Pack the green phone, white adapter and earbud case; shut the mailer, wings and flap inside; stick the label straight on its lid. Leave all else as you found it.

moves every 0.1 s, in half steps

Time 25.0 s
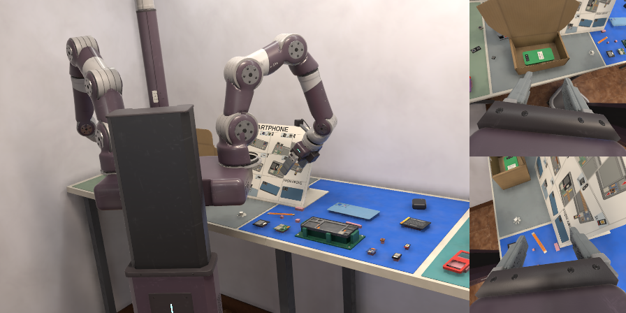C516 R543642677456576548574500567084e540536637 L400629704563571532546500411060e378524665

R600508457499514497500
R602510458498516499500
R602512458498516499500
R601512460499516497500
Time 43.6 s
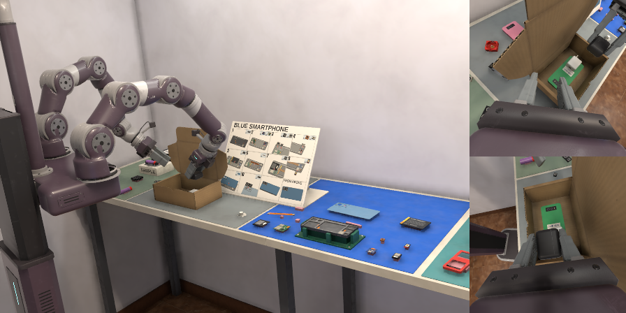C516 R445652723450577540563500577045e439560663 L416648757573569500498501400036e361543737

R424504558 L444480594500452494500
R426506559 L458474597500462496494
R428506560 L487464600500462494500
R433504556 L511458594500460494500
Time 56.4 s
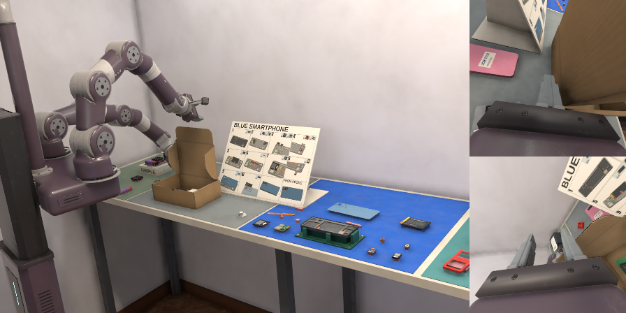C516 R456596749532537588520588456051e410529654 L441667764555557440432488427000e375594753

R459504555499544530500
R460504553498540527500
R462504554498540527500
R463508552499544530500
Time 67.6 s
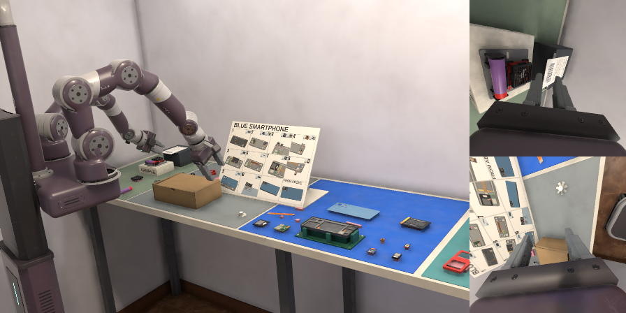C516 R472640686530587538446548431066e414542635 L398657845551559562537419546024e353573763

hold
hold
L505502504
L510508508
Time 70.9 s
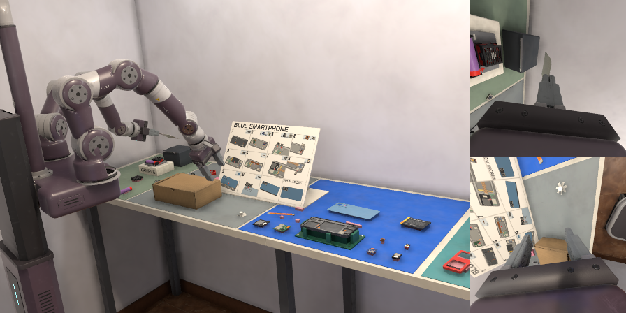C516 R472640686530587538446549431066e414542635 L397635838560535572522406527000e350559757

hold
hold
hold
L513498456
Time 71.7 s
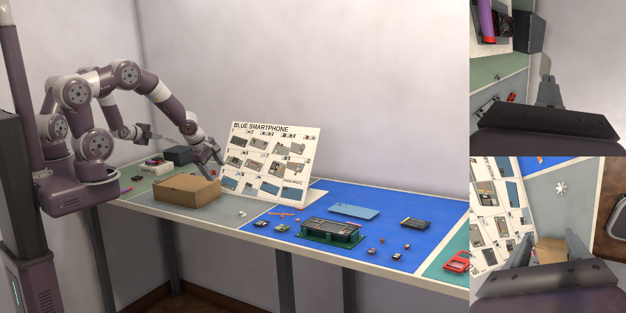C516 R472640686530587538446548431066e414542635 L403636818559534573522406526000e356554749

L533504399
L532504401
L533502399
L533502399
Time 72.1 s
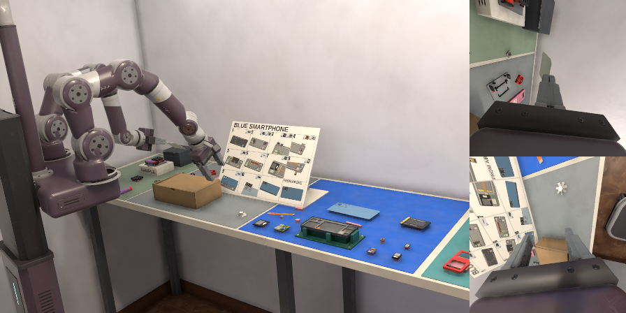C516 R472640686530588538446548431066e414542635 L410637797559534573522406527000e365551739

L533504399
L533504397
L533502397500500500500
L533502399
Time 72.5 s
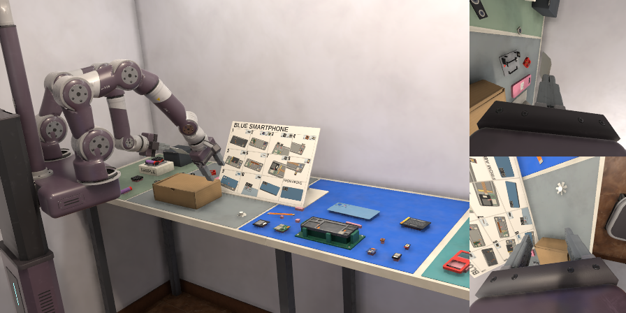C516 R472641686530587538446548431066e414542635 L417637775559534573522406527000e375550725

L533504399
L533504399501500498500
L531504398
L531504398500500500500
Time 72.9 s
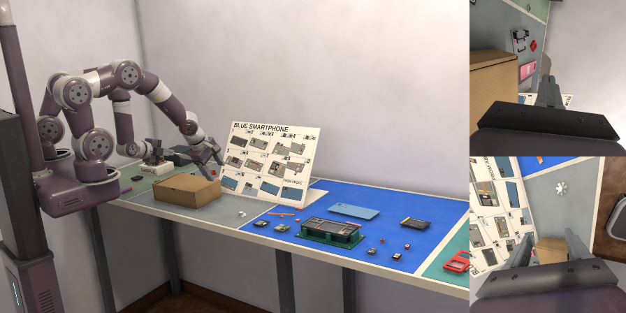C516 R472641686530587538446548431066e414542635 L425639753559534573521406527000e384551708

L532504401
L532504401500500500500
L530502406
L518500443500500500500
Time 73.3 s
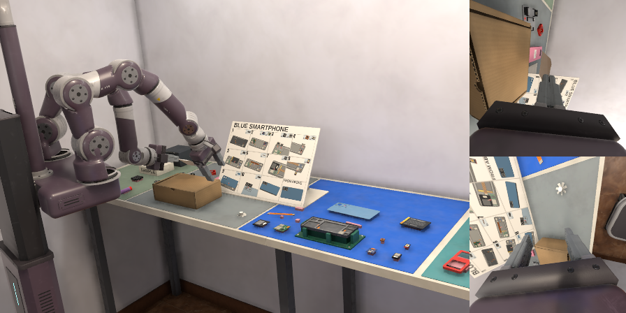C516 R472641686530587538446548431066e414542635 L432640732558534574521406527000e388552689

L505500482
hold
hold
hold
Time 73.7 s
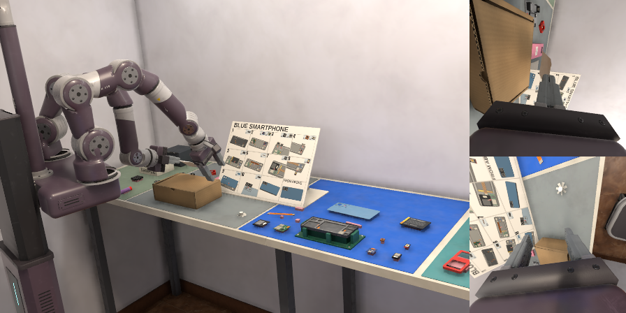C516 R473641686530587538446548431066e414542635 L433640730558534574521406527000e388552687

hold
hold
L497498501
hold
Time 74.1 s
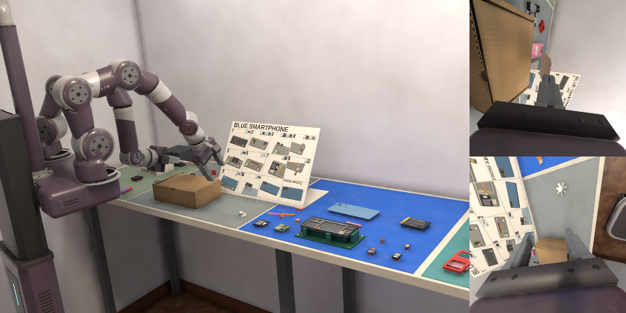C516 R473640686530587538446549431066e414542635 L433640730558534574521406527000e388552687

hold
hold
Re500502500 L492518493e523516492
L486538486
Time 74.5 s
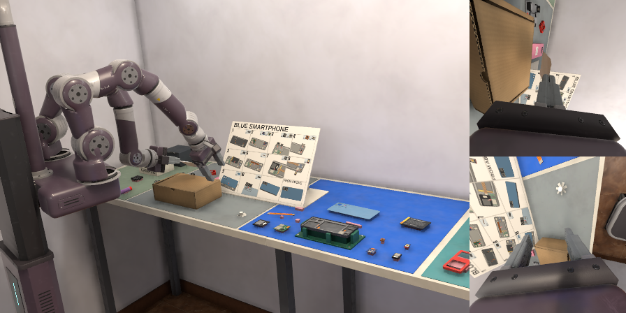C516 R472640686530587538446549431066e414542635 L432641729558534574521406527000e390553686

L487544484
L487544484
L488536487
L490530492
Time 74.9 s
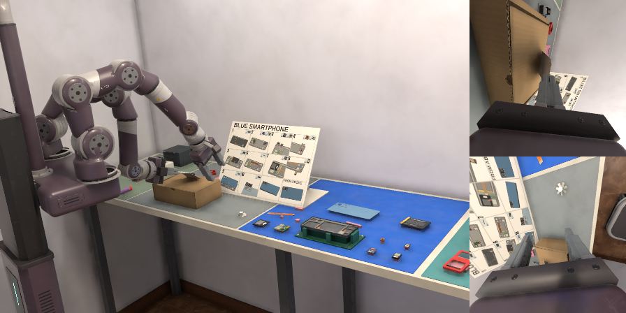C516 R473640686530587538446549431066e414542635 L430651726558534574521406527000e394563683

L491528495
L493528495
L495528496
L495522496
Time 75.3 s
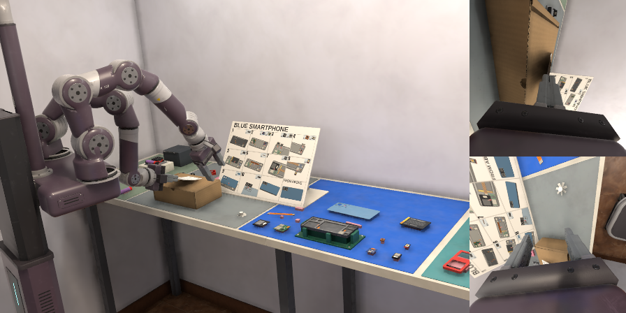C516 R473641686530587538446548431066e414542635 L429657725558534574521406527000e395569681

L495510496
L493498495500500500515
L489492489500500500509
L484492481
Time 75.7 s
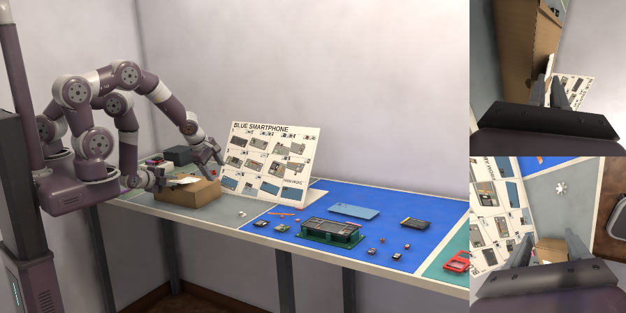C516 R473641686530587538446548431066e414542635 L428658724558534574521406527010e395570680

L482490480497500503500
L484484481493500506500
L488474487487500510500
L490468492482500512500
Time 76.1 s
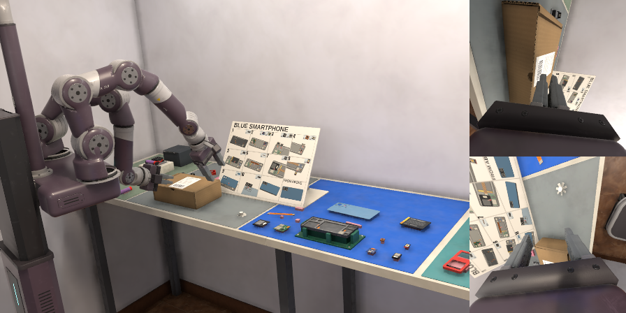C516 R473641686530587538446548431066e414542635 L425655720557541572526409532009e393563677

L493478497487498510500
L496492500496498505503
L499496502500500500503
L500498500500500500495
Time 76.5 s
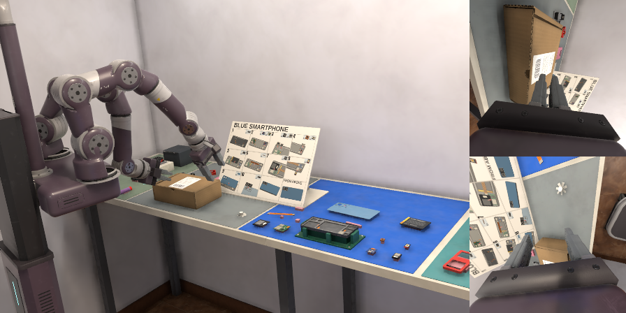C516 R473641686530587538446548431066e414542635 L424652719555547569529412537012e391556678

hold
hold
hold
L516502525496500500500
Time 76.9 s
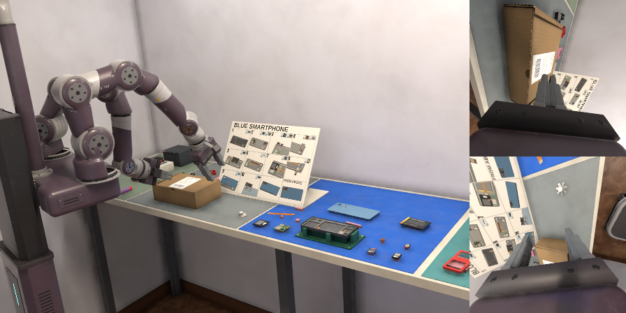C516 R472640686530587538446549431066e414542635 L425652720554548569530412537003e391556678

L538506551492500503495
L545510562491500507500
L545510560491500507500
L544510558492500505500
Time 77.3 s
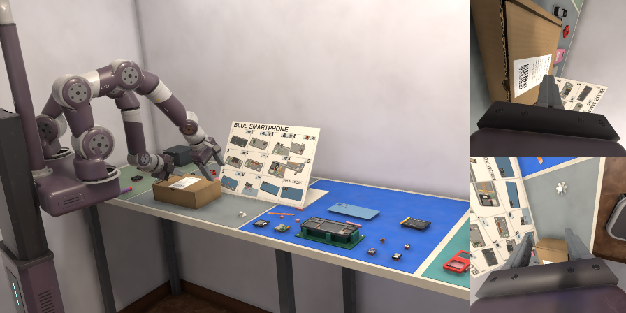C516 R473641686530587538446549431066e414542635 L435655733552554566533416543000e393556692

L538512551492502505500
L524518533494502504500
L508522514
L501524503
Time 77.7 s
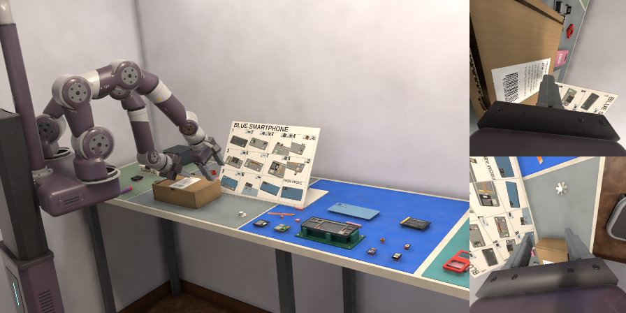C516 R472640686530587538446549431066e414542635 L440659739551558564536418545000e395558699

L497520497
L491494490
L485470483
L471474465
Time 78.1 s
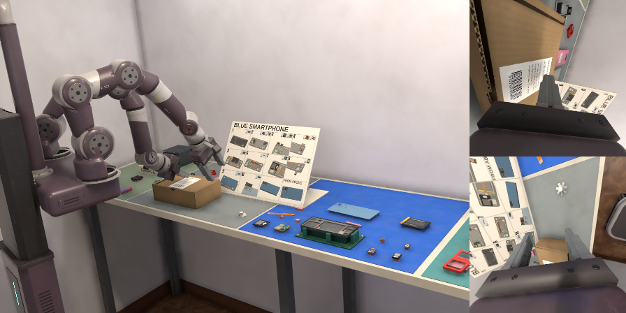C516 R473641686530587538446548431066e414542635 L438658736551557564536418545000e394558698

L457492449
L459506450
L468514462
L480522479
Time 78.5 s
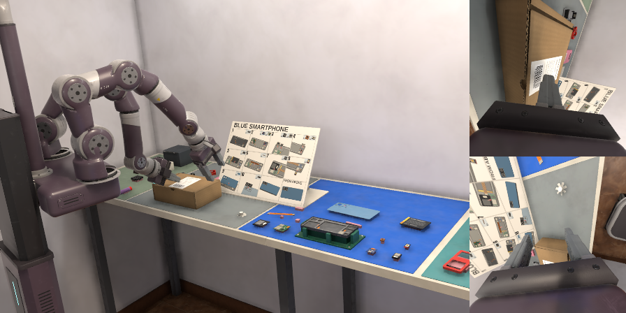C516 R472640686530587538446549431066e414542635 L430659727551558564536418545000e393557690

L492526493
L496518499
L498504499
hold
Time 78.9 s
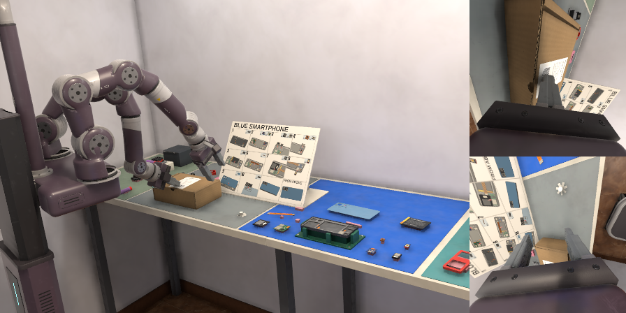C516 R473641686530587538446548431066e414542635 L430663727551558564536418545000e395561689

hold
L497472501
L494444500
L481430499
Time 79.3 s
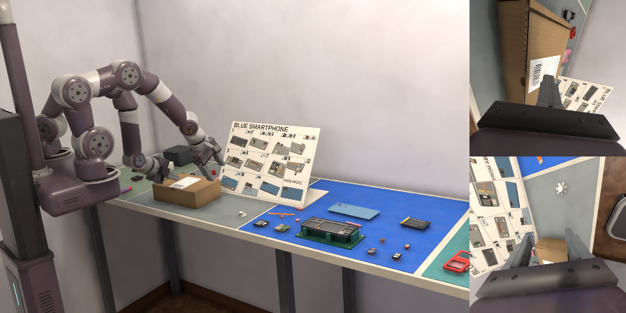C516 R473641686530587538446548431066e414542635 L429655726551558564536418545000e392555689

L468428499500500500514
L453428499
L445430498502498501540
L441428498503498499540
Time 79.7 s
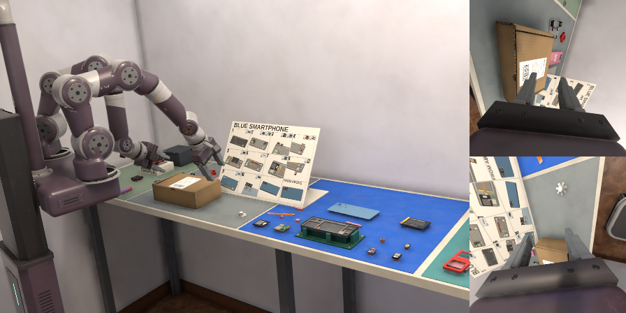C516 R472641686530587538446548431066e414542635 L419640726551558564536418545054e382540688

L443434497501500498516
L464460499500500500500
L487486501
hold
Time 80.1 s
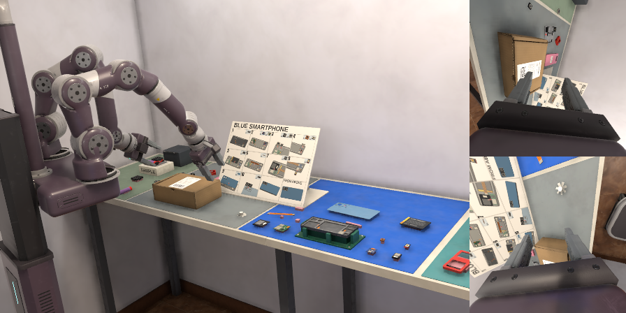C516 R472640686530587538446549431066e414542635 L413633726551558564536418545060e374531688

hold
hold
hold
L496498499
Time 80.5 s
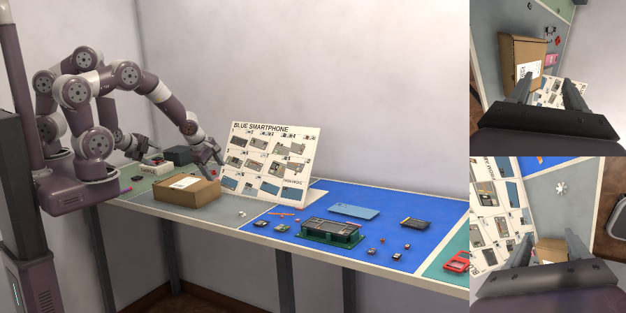C516 R472640686530587538446549431066e414542635 L413633726551558564536418545060e374531688

hold
hold
hold
hold
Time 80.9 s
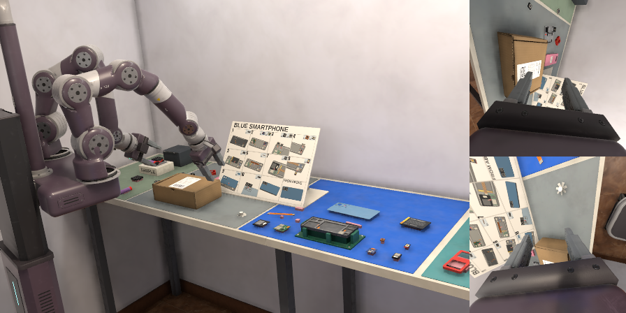C516 R472641686530587538446548431066e414542635 L413633726551558564536418545060e374531688

hold
hold
hold
hold
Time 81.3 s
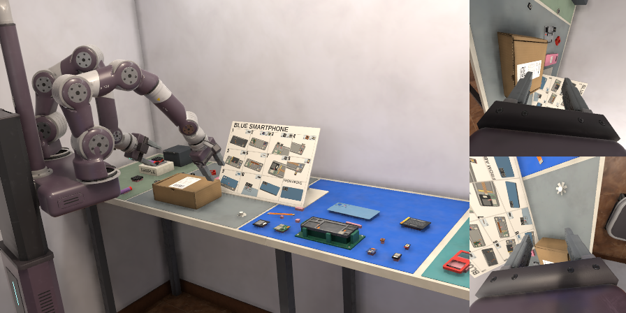C516 R472640686530587538446549431066e414542635 L413633726551558564536418545060e374531688

done
